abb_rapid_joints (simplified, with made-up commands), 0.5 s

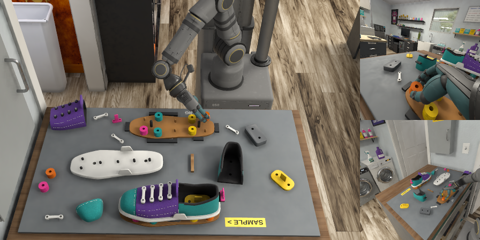R joints 63 9 15 121 58 74 -84, 372 -100 917, -3 61 -80, 95 27 17, 19, tips 13 23 104, 18 55 105, 4 54 105. Torso joints 442. Base. Camera 1361 -174 1997, -67 -1 -75, -2 100 1
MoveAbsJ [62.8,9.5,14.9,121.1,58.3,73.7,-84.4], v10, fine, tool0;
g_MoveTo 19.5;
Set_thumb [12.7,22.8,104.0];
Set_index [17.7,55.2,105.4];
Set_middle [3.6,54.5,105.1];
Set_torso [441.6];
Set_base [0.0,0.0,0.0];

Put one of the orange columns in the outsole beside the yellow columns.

MoveAbsJ [62.8,9.6,14.8,121.4,58.2,73.6,-84.8], v10, fine, tool0;
g_MoveTo 4.5;
Set_thumb [15.2,42.0,97.4];
Set_index [16.7,40.2,100.4];
Set_middle [3.6,47.5,102.1];
